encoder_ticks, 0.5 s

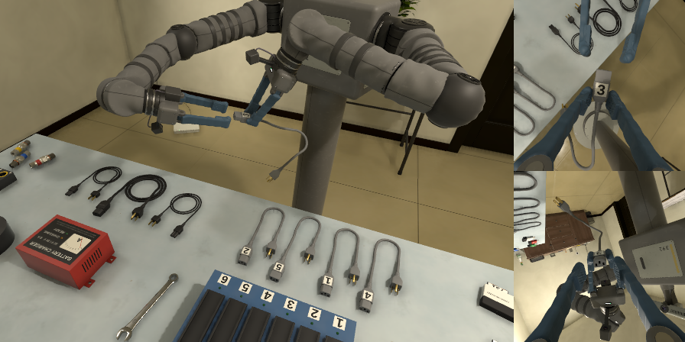R joints 83 16 -89 48 -80 143 -149, 500 -28 270, -79 55 -27, -60 -78 17, 47. L joints 88 38 -77 129 -127 92 -152, 435 18 257, 26 -39 -88, -61 -78 17, 24. Camera 1011 527 667, -60 -51 -61, -66 75 3
2991,2231,1036,2591,1135,3680,357,47,3051,2481,1177,3515,606,3099,323,24

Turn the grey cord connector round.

2961,2254,1080,2674,1172,3585,463,42,3051,2481,1177,3515,606,3100,322,0
